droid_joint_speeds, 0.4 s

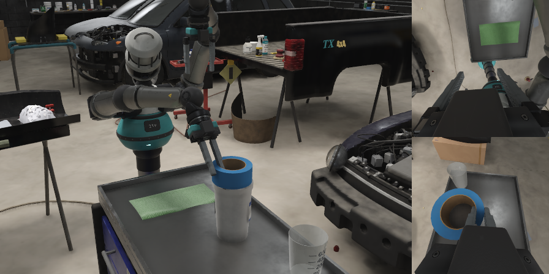R joints 112 0 -111 36 93 -60 40, 687 -25 1330, 69 0 -72, -1 -100 0, 17. L joints 161 14 -129 61 154 -115 37, 324 99 1531, 0 0 -100, 0 -100 0, 80. Torso joints 413. Camera 1620 -517 1828, -84 41 -36, 44 90 -1

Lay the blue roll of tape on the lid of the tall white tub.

[0.00, 0.00, 0.00, -0.01, 0.00, 0.00, -0.01, 0.61, 0.00, 0.00, 0.00, 0.00, 0.00, 0.00, 0.00, 0.00, 0.000]
